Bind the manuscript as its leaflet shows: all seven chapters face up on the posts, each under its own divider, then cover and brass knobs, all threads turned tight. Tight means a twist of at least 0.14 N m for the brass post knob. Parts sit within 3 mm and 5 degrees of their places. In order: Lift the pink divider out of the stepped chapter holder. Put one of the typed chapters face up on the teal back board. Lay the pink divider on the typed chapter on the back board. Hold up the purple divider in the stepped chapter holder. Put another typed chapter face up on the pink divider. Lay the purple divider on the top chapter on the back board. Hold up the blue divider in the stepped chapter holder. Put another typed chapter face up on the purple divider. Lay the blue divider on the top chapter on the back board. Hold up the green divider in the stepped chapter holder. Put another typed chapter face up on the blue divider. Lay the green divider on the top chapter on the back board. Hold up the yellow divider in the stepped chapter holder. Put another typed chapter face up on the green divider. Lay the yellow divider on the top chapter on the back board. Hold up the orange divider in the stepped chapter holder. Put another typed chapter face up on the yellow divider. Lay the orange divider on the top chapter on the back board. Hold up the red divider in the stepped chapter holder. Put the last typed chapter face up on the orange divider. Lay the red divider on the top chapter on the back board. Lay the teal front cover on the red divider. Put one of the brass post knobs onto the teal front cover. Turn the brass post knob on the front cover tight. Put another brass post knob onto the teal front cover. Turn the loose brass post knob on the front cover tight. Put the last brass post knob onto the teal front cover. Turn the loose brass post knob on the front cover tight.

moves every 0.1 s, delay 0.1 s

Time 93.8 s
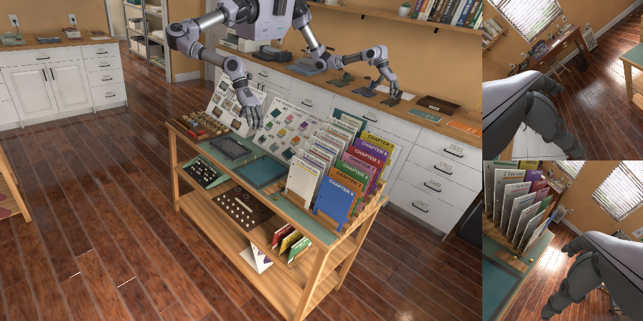C535 R522627512500600500566500425096t515488623i526605624m505606625r484606622l460602603e437565575 L714626631500600500434500575096t515512623i526395624m505394625r484394622l460398603e638606696

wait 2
Lr501511501l500502501
Lr504542494l505524507
Lr505563467l511553495
Lr503549448l512559467
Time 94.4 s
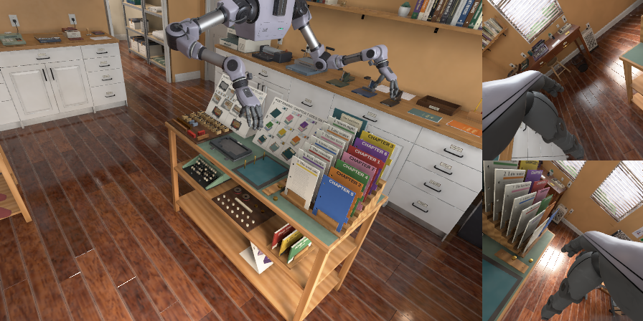C535 R522627512500600500566500425096t515488623i526605624m505606625r484606622l460602603e437565575 L714626631500600500434500575096t515512623i526395624m505394625r487425620l464414609e638606696

Lr501520458l507536454
Lr500503480l501509467
Lr500501493l499499486
Lr500500495l500499494
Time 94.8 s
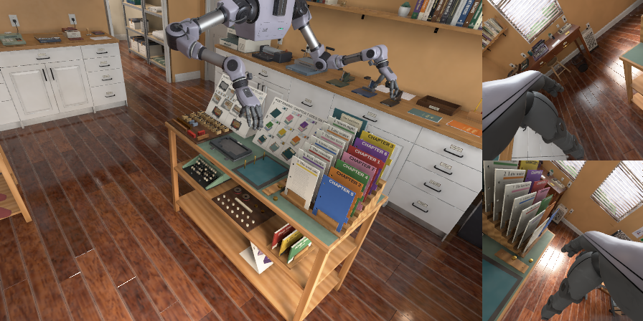C535 R522627512500600500566500425096t515488623i526605624m505606625r484606622l460602603e437565575 L714626631500600500434500575096t515512623i526395624m505394625r489460570l473463564e638606696

hold
Rr501490501l500498501
Rr504458494l505476507
Rr505437467l511447495
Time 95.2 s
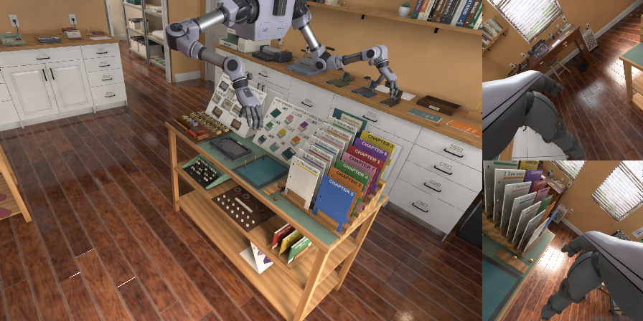C535 R522627512500600500566500425096t515488623i526605624m505606625r485599623l461600604e437565575 L714626631500600500434500575096t515512623i526395624m505394625r489460566l473462560e638606696

Rr503451447l512441467
Rr501479455l507464454
Rl501491467
Rr500500493l499501486
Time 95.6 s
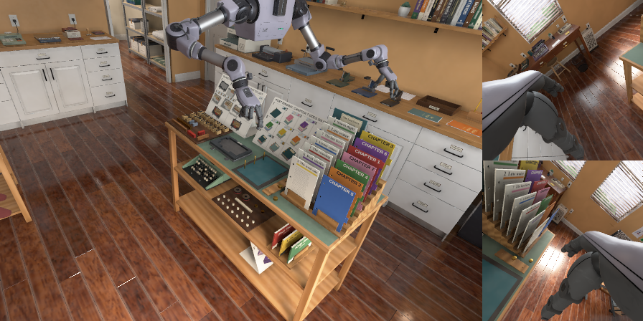C535 R522627512500600500566500425096t515488623i526605624m505606625r489540570l473536569e437565575 L714626631500600500434500575096t515512623i526395624m505394625r489460566l473462560e638606696

Rl500501494
R496502498501500501500t500504501i500497501m500496500 L500500502502502499500t500497501i500503501m500504500
R491505495503499502500t500507501i499493501m500493500 L499501506505505496500t500493501i499507501m500507500
R482510491507498504500t500509501i499490501m500490500 L498501513511511492500t500490501i499510501m500510500
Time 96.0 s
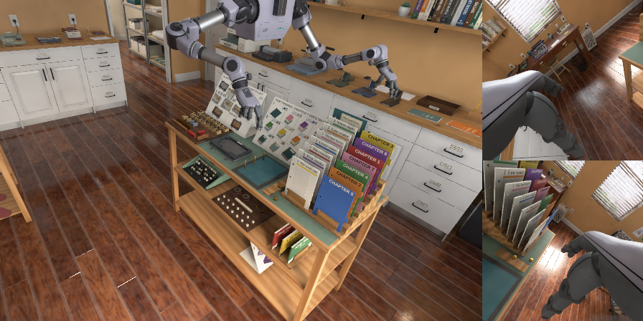C535 R520628511499600501567501425096t515490624i526604625m505604625r489540566l473538560e437564575 L714626632501600502435499576096t515511624i526396625m505396625r489460566l473462560e638606696

R474515488511497506500t500510500i499490500m500490500 L496503521518517487500t500489500i499510500m500510500
R474515490513495505500t500510500i499491500m500489500 L496503526522522484500t500490500i499509500m500511500
R480512495513493503500t500511500i499490500m500489500 L495504529525525483500t500490500i499510500m500511500
R485508499512491499500t500511500i499490500m500489500 L495502530527526483500t500490500i499510500m500511500
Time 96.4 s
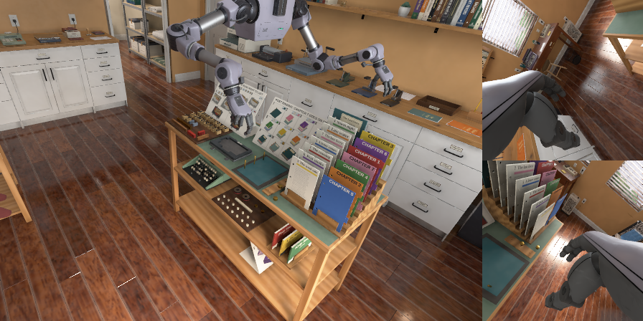C535 R510634508492598517570517431072t515503624i524590626m505590625r489540566l473538560e439566573 L713627642524594524456489589072t515497624i524410626m505410625r489460566l473462560e635609698

R490505502513490496500t500511500i499490500m500490500 L494501528527526484500t500489500i499510500m500511500
R494501504513488492500t500511500i499490500m500490500 L494500525525524486500t500489500i499510500m500511500
R500497506512486488500t500510500i499490500m500489500 L495499522523521489500t500490500i499510500m500511500
R504493506509486486500t500510500i499489500m500489500 L496498521523521490500t500490500i499511500m500510500
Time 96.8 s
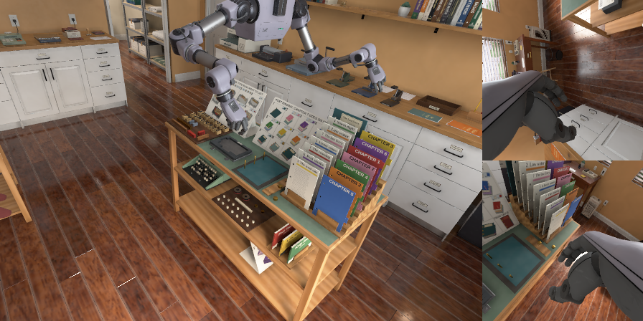C535 R507635510497594533582522447045t515517624i523577626m505577625r489540566l473538560e442569572 L712626654556572540484462591045t515484624i523423626m505424625r489460566l473462560e630612703

R508490505507487485500t500509500i499489500m500489500 L495498522526524489500t500491500i499511500m500510500
R511487506506487482500t500510500i499493500m500490500 L494497523527525489500t500490500i499507500m500507500
R514482506504486478500t500509500i499493499m500495500 L494496521526524490500t500491500i499507499m500505500
R513481504503487479500t500504500m500496500 L494495519526523491500t500496500m500504500
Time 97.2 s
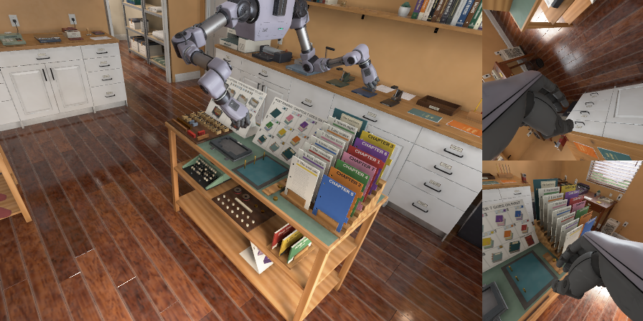C535 R511631512509590542593507463023t515527624i522565626m505565626r489540566l473538560e446572570 L711624662577550540502436577024t515474624i522435626m505435625r489460566l473462560e624615709

R509485502502491484500i500498500m500499500 L494495518526523492500t500497500m500503500
R505493501501495491500t500506498i500496499m500495498r500500499l500500499 L493494518527524492500t500493498i500505499m500505498r500500499l500500499
R502498501t500501500i500499500m500499500r500501500 L492493519529526492500t500499500i500501500m500501500r500500501
R501500501t500504499i500498499m500498499 L492493517530525492500t500496499i500501500m500502499r500500499
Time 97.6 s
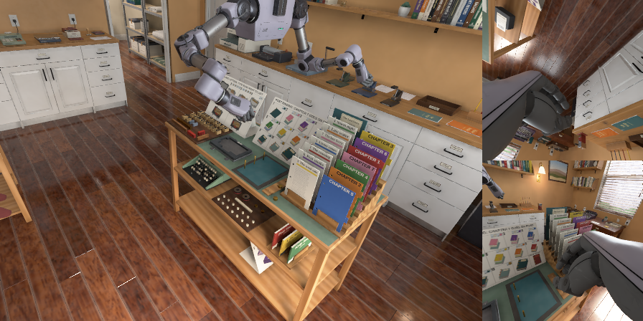C535 R515625514524585546596485477011t515534624i522560625m505559625r489540566l473538559e449574568 L709621670595523521514409539010t515465624i522441625m505440624r489460566l473462559e619616718

Rt501509498i500496499m500496499r500500497l500500498 L493493515528524493500t500502501i500498501m500499501r500500501
Rt500499501i500501501m500501501r500499500l500500501 L492493513527523494500l500500501
Rm500503501r500500501 L491493514529524494500
Ri500503501r500500502 L490493514532526494500m500499500
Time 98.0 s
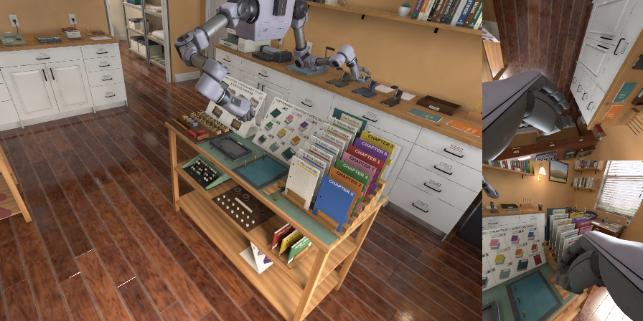C535 R516625514524585546596485477007t515537624i521559625m505559625r489540565l473538559e449574568 L706617675599510492510401495012t515467624i522439626m505440625r489460567l473462559e614615730

L489492513532527494500r500500499
Rt500499500 L489492512531526494500
L490492510529523495500
L492494507523518496500
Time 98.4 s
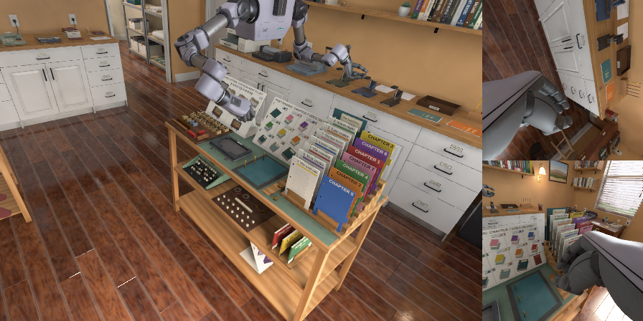C535 R516625514524585546596485477013t515533625i522561626m505561625r489540566l473538560e449574568 L701614679591512461490413451013t515467625i522439626m505439625r489460566l473462560e613606747

L495495504516513497500
L497498503508507499500
L499499501503503500500
hold
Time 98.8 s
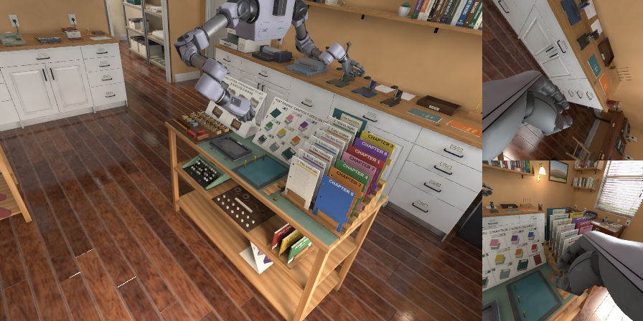C535 R516625514524585546596485477013t515533625i522561626m505561625r489540566l473538560e449574568 L699613681584518449478425437013t515467625i522439626m505439625r489460566l473462560e617596757

hold
hold
B500498502
B499492507
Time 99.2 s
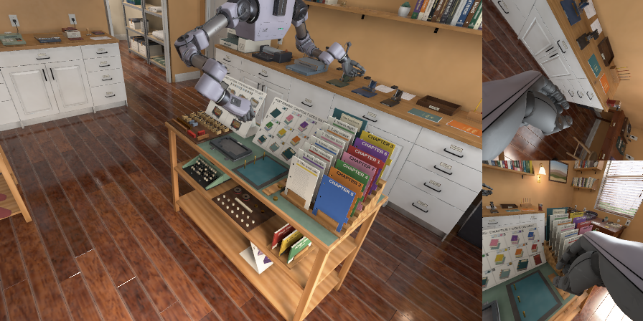C535 R516625514524585546596485477013t515533625i522561626m505561625r489540566l473538560e449574568 L699613681584518449478425437013t515467625i522439626m505439625r489460566l473462560e617595758

B499484514
B498476522
B498468529
B498461536
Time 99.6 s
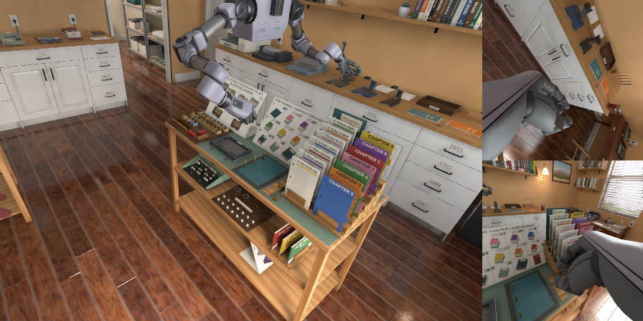C535 R517625508522585547597485482013t515533625i522561626m505561625r489540566l473538560e448574561 L692613684586518453481425436013t515467625i522439626m505439625r489460566l473462560e609595757

B498454542
B498448548
B498442553
B498436558
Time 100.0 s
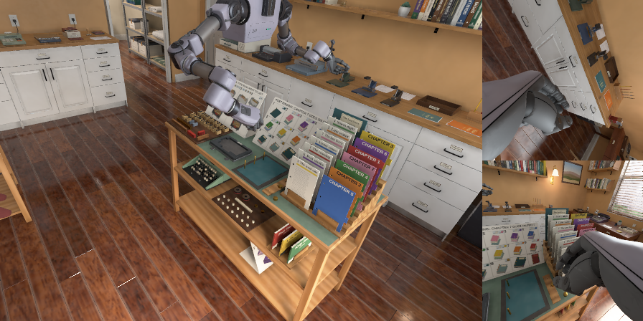C535 R522625497517585549599485492013t515533625i522561626m505561625r489540566l473538560e448574540 L677613690591518463488425435013t515467625i522439626m505439625r489460566l473462560e584595754

B498433560
B499429564
B499427567
B499426567
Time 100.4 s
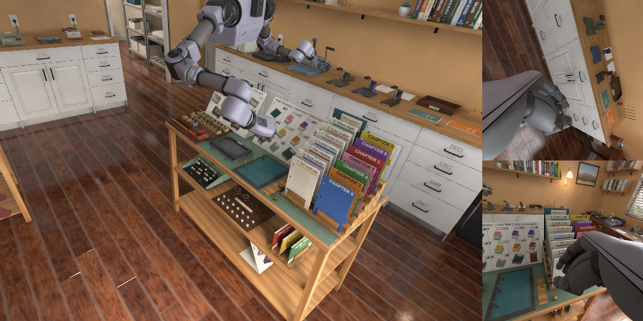C535 R534625476506585552598485512013t515533625i522561626m505561625r489540566l473538560e452575508 L647613696596519481502425434013t515467625i522439626m505439625r489460566l473462560e549595742

B498427567
B498428566
B498428566
B498430563
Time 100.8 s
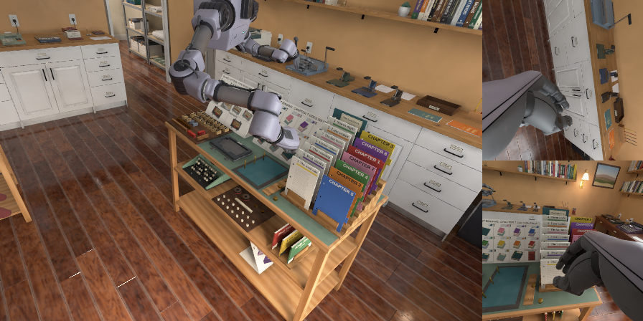C535 R549625459496585552594485531013t515533625i522561626m505561625r489540566l473538560e463575474 L617613697598519500514425435013t515467625i522439626m505439625r489460566l473462560e512595723

B498434560
B499438557
B499443552
B498450546
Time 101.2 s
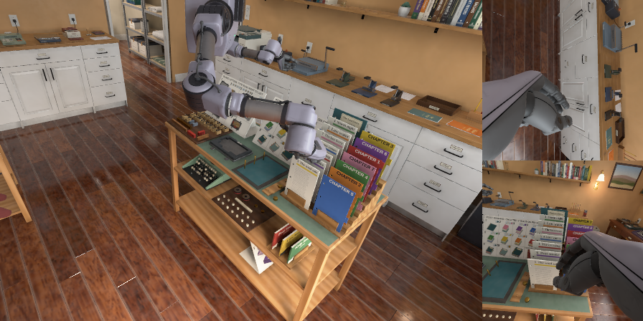C535 R566625446487585550587485547013t515533625i522561626m505561625r489540566l473538560e478575445 L592613692597519517525425439013t515467625i522439626m505439625r489460566l473462560e482595699

B498456540
B498463534
B498471527
B498478521
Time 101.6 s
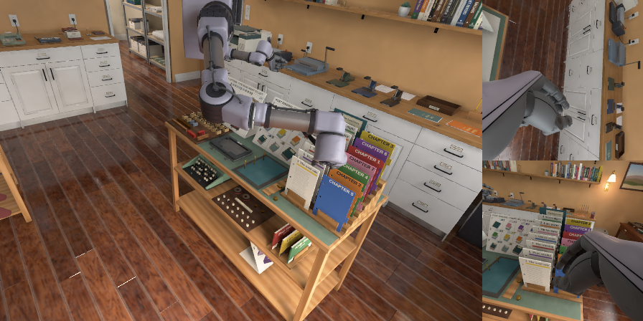C535 R577625439482585549581485556013t515533625i522561626m505561625r489540566l473538560e492574427 L576613687594518528532425442013t515467625i522439626m505439625r489460566l473462560e465595680

B499486513
hold
hold
hold
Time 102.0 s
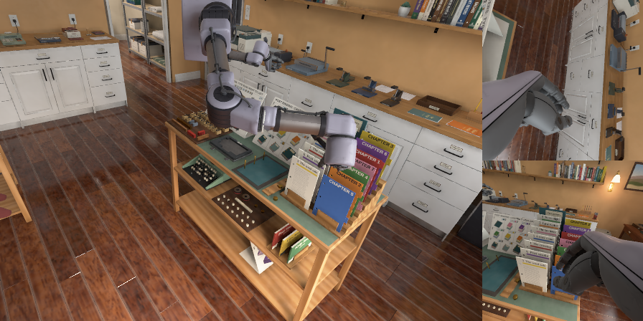C535 R581625437480585548580485559013t515533625i522561626m505561625r489540566l473538560e497574422 L571613685593518531534425443013t515467625i522439626m505439625r489460566l473462560e459595672

hold
hold
R500502500 L500502500
R500509500e500509500 L500509500e500509500
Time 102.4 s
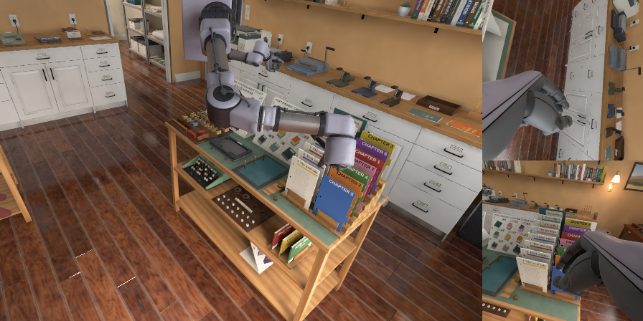C535 R581625438480585548580485559013t515533625i522561626m505561625r489540566l473538560e497574422 L571613685593518531534425443013t515467625i522439626m505439625r489460566l473462560e460595673

R500518500e500518500 L500518500e500517501
R500524501e500524500 L500523500e500524499
R500525500e501524501 L500525500e499526496
R500522499e500522501 L500523500e499524497
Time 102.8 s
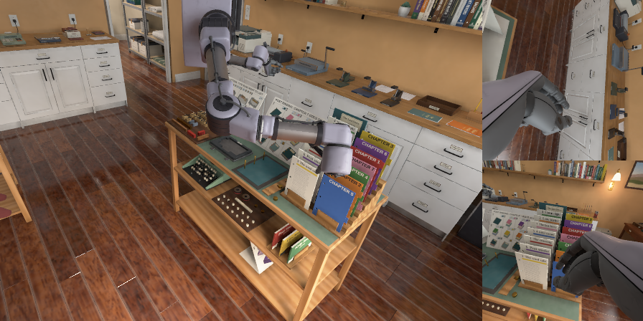C535 R581633438480585548580485559013t515533625i522561626m505561625r489540566l473538560e497581422 L571620685593518531534425443013t515467625i522439626m505439625r489460566l473462560e459602672

R500517500e500518499 L500517500e501517504
R500509500e499510498 L500508500e501508506
hold
hold
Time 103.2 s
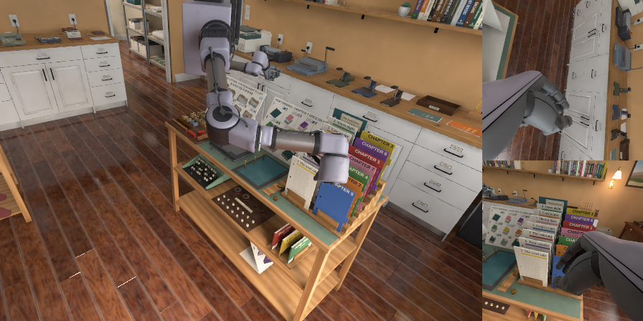C535 R581638438480585548580485559013t515533625i522561626m505561625r489540566l473538560e497588422 L571626685593518531534425443013t515467625i522439626m505439625r489460566l473462560e460609673

R500500500
hold
R501500501
R506499502
R513498503501501499500
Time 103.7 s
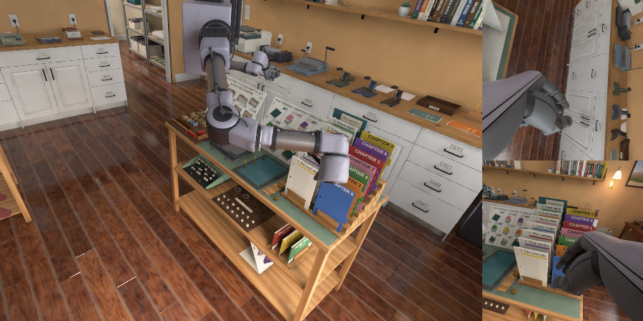C535 R581638438480585548580485559013t515533625i522561626m505561625r489540566l473538560e497588422 L571626685593518531534425443013t515467625i522439626m505439625r489460566l473462560e460609673

R525496506502501498500
R537494510503502497500
R547493517503502497500
R550494523503502497500
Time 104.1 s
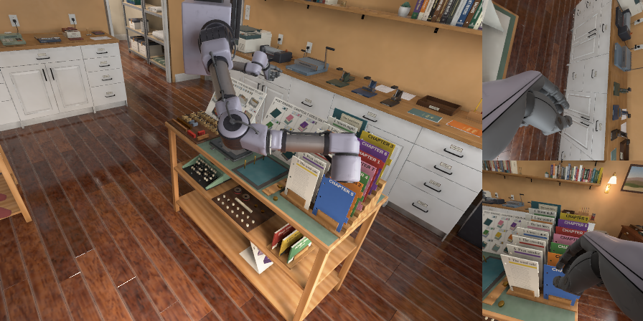C535 R593636441484584552580481556013t515533625i522561626m505561625r489540566l473538560e506595428 L571626685593518532534425443013t515467625i522439626m505439625r489460566l473462560e460609673

R549495529503503496500
R547497533503503496500
R545499536503503496500
R543500538503503497500
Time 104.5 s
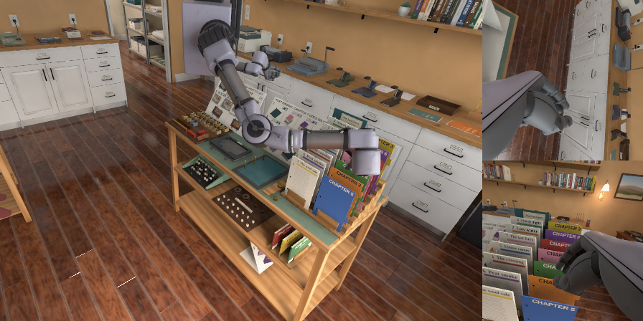C535 R614634453490582556581474552013t515533625i522561626m505561625r489540566l473538560e524602441 L571626685593518532534425443013t515467625i522439626m505439625r489460566l473462560e460609672

R540500537502503497500
R535500533502502497500
R525500524501501497500
R517500515501501498500
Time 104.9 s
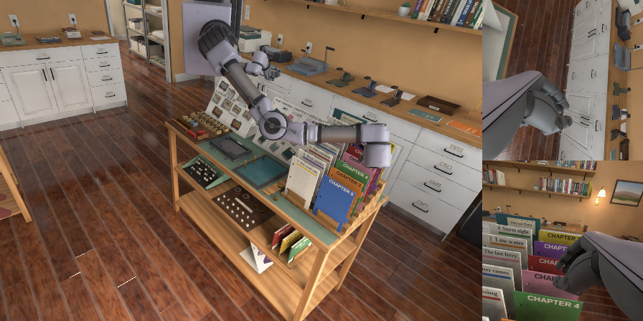C535 R630634468495580560581469549013t515533625i522561626m505561625r489540566l473538560e538602454 L571626685593518532534425443013t515467625i522439626m505439625r489460566l473462560e460609672

R508501507
hold
hold
hold
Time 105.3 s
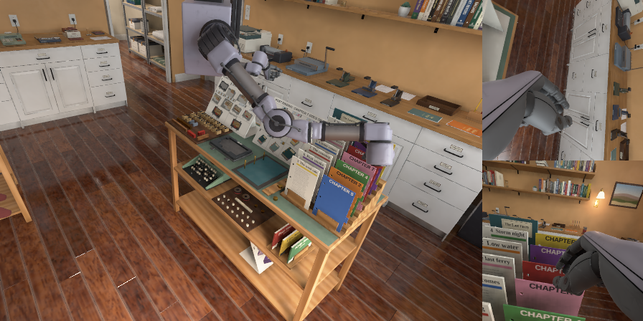C535 R634634470496580560581467548013t515533625i522561626m505561625r489540566l473538560e542601458 L571626685593518531534425443013t515467625i522439626m505439625r489460566l473462560e460609673

R497506502
R495513505500501500500
R492519507
R491520508
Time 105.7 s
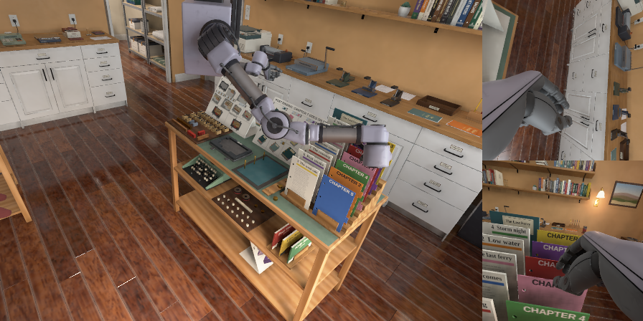C535 R632638472497580560582468548013t515533625i522561626m505561625r489540566l473538560e541603458 L571626685593518531534425443013t515467625i522439626m505439625r489460566l473462560e460609673

R492519507499500500500
R494515506t500503500i500497500m500498500
R496509504t500506500i499494500m500495500
Rm500495500
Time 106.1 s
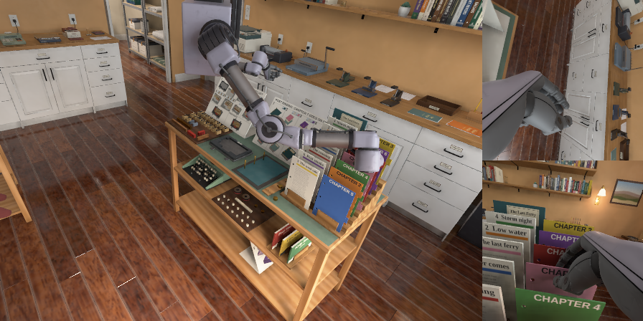C535 R629644474497581559582468548010t515534625i522559626m505560625r489540566l473538560e537608459 L571626685593518531534425443013t515467625i522439626m505439625r489460566l473462560e460609673

Rt500506500i499494500m500495500
Rt500505500i500495500m500495500
Rt500501500m500495500
Rt501514495i499491497m500495497r500500499l500500498
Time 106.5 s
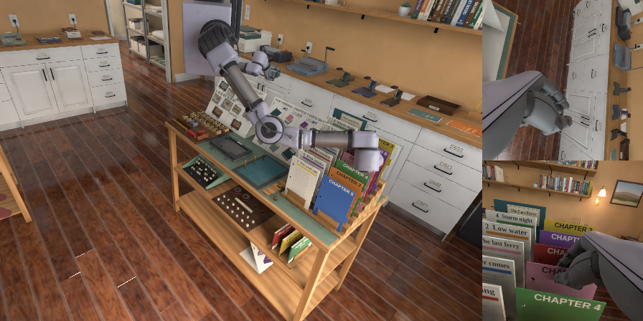C535 R629645474498581559581468548000t515539625i521554627m505554626r489540566l473538560e536609459 L571626685593518531534425443013t515467625i522439626m505439625r489460566l473462560e460609673

Rt503528487i499484493m500489493r500500497l500500497
R499502501t506538478i498479489m500485489
R499496501500500502500t506537479m500485490r500500497l500500497
R500486501499499503500t506536480i498479490m500483490r500500497
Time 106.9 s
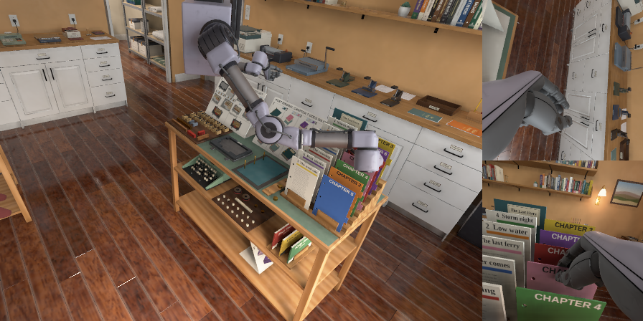C535 R629645474497581558582468548000t514542624i521553626m505554625r489540563l473538557e536609459 L571626685593518531534425443013t515467625i522439626m505439625r489460566l473462560e460609673

R501473501496496505500t505532483i498480490m500484491r500500497l500500498
R502462500494493508500t505527487i499483492m500487493r500500497l500500498
R503450501492493509500t505530485i498481492m500485492r500501497l500500498
R503443501493494508500t506534482i498479490m500483490l500501498
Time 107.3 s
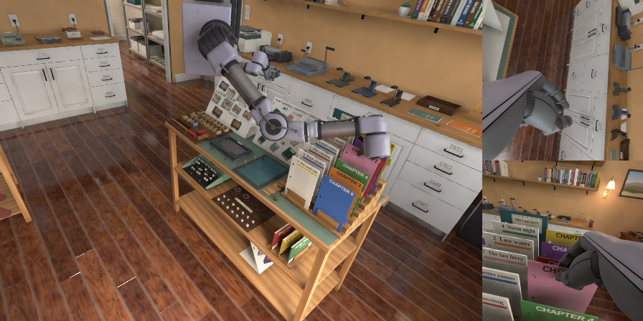C535 R629633475486584553581478555000t514542624i521553626m505554625r489540560l473538554e540605459 L571626685593518531534425443013t515467625i522439626m505439625r489460566l473462560e460609673

R501439501495496505500t506535481r500501498l500501498
R500437500t507536480r500501498l500501498
R500440499
R499443499r500501499l500501499
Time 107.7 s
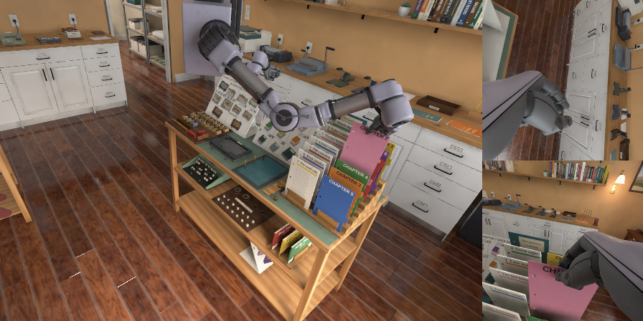C535 R629607475479586547579487559000t514542624i521552626m505553625r488542557l472539552e547596460 L571626685593518531534425443013t515467625i522439626m505439625r489460566l473462560e460609673

R492455497
R482470491t506533482i498480490m500485491r500501499l500501499
R468489483t505528487i499483492m500487493
R456501477t506531484i499482491m500486492
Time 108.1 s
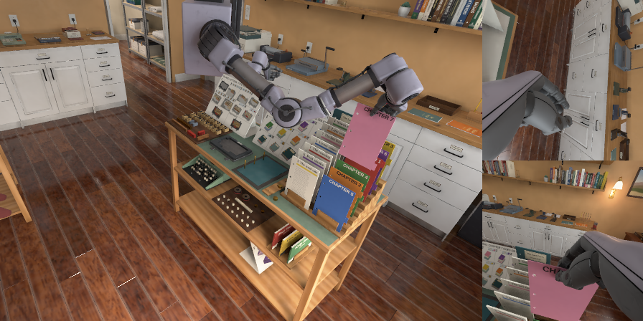C535 R624591472480586547579487559000t514542624i521552626m505553625r488543556l472540551e548590456 L571626685593518531534425443013t515467625i522439626m505439625r489460566l473462560e460609673

R448508474t507534481i498480490m500484491
R444508472t507536480i498479490m500484490
R443509471
R446510473
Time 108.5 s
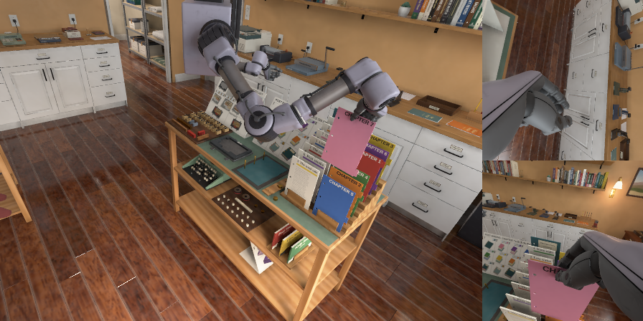C535 R602593462480586546579487560000t515542624i521552626m505553625r488543555l472540551e526592435 L571626685593518531534425443013t515467625i522439626m505439625r489460566l473462560e460608673

R457511478
R470512482502500500500
R476513484
R478515484
